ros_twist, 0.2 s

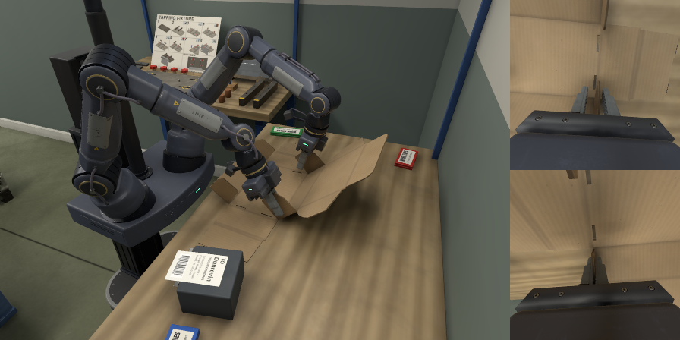R 536 -45 880, 50 1 -86, -1 100 0, 2. L 511 188 884, -24 0 -97, 0 100 0, 27. Base. Camera 805 -650 1471, -40 72 -57, 88 47 -3

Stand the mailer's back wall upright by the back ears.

right_twist: {linear: {x: 0.000, y: 0.000, z: 0.000}, angular: {x: 0.01, y: -0.02, z: -0.01}}
right_gripper: {position: 0.000}
left_twist: {linear: {x: -0.003, y: 0.000, z: -0.001}, angular: {x: 0.00, y: 0.00, z: 0.00}}
left_gripper: {position: 0.024}
cmd_vel: {linear: {x: 0.000, y: 0.000}, angular: {z: 0.00}}
